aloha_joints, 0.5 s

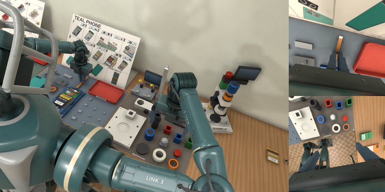R joints 5 105 17 122 -65 100 -144, 309 -368 1052, 0 0 -100, 0 -100 0, 110. L joints 86 27 -102 67 -88 76 -140, 570 179 806, 0 0 -100, 0 -100 0, 7. Torso joints 337. Base. Camera -194 -404 1675, 68 19 -71, 40 -91 14
[1.498, 0.467, -1.781, 1.164, -1.534, 1.323, -2.448, 0.06, 0.088, 1.833, 0.302, 2.136, -1.134, 1.747, -2.510, 1.00, 0.337, 0.000, 0.000, 0.000]

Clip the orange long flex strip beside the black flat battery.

[1.550, 0.519, -1.772, 1.290, -1.529, 1.363, -2.378, 0.00, 0.089, 1.833, 0.302, 2.136, -1.134, 1.747, -2.509, 1.00, 0.337, 0.000, 0.000, 0.000]
